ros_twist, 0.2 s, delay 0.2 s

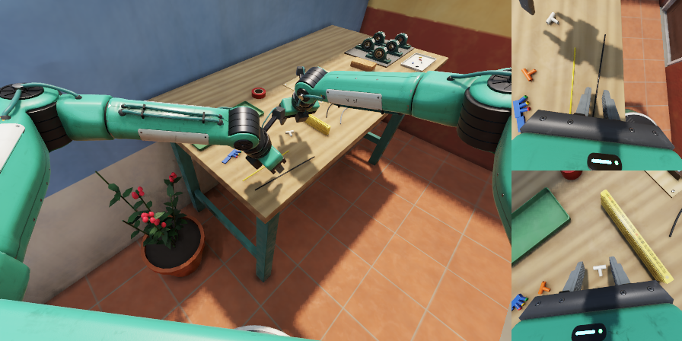R 814 -38 57, 46 19 -87, 38 -93 0, 48. L 592 -1 56, 33 -38 -86, -76 -65 0, 22. Camera 135 9 546, 66 7 -75, 11 -99 0

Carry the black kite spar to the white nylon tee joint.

right_twist: {linear: {x: -0.001, y: 0.001, z: -0.003}, angular: {x: 0.00, y: 0.01, z: -0.03}}
right_gripper: {position: 0.048}
left_twist: {linear: {x: 0.000, y: 0.000, z: 0.000}, angular: {x: 0.00, y: 0.00, z: 0.00}}
left_gripper: {position: 0.022}
